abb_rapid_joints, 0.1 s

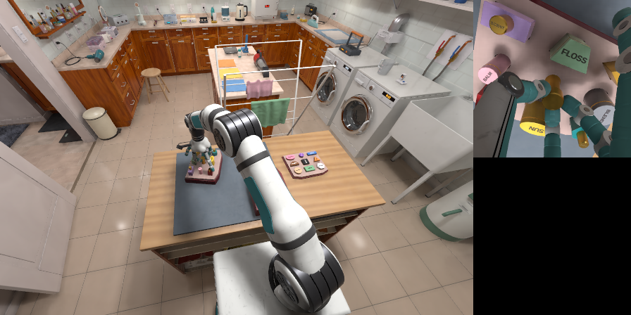R joints -20 52 72 0 56 66, 681 232 99, 0 0 -100, 70 -71 0, 17, tips 0 -16 145, 92 -30 144, 10 14 146, -9 13 146, -96 -31 142. Torso joints 756. Base. Camera 21 174 839, 64 -13 -76, -19 -98 0
MoveAbsJ [-20.4,52.4,71.9,0.0,55.6,65.9], vmax, fine, tool0;
g_MoveTo 17.3;
Set_thumb [0.0,-16.2,145.2];
Set_index [92.0,-30.0,143.9];
Set_middle [10.2,14.1,145.9];
Set_ring [-9.1,13.4,145.9];
Set_little [-96.0,-31.1,142.4];
Set_torso [756.0];
Set_base [0.0,0.0,0.0];

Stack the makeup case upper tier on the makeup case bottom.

MoveAbsJ [-20.1,51.7,72.2,0.0,56.0,65.8], vmax, fine, tool0;
g_MoveTo 2.6;
Set_thumb [0.0,11.0,125.3];
Set_index [90.3,-29.6,144.8];
Set_middle [-5.9,-7.6,127.8];
Set_ring [6.5,-8.3,127.9];
Set_little [-95.8,-31.0,142.4];
Set_base [0.0,0.2,0.0];
